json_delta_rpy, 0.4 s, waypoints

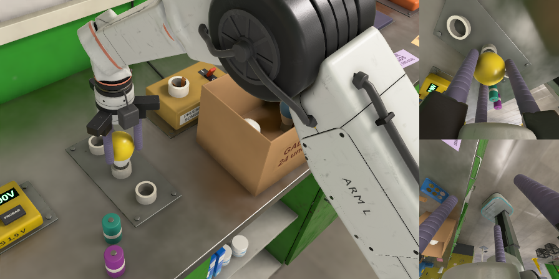R 608 -438 1144, 0 0 -100, 0 -100 0, 116. L 665 443 964, 0 0 -100, -26 -97 0, 58. Camera 100 564 1595, 60 -35 -72, -41 -91 10

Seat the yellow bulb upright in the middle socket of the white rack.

{"right": {"position": {"x": 0.2, "y": -0.5, "z": -0.3}, "rotation": {"roll": 0.0, "pitch": -0.1, "yaw": 0.0}}, "left": {"position": {"x": 0.3, "y": -1.1, "z": -5.2}, "rotation": {"roll": 0.1, "pitch": -0.1, "yaw": 0.0}, "grip": 0.73}}
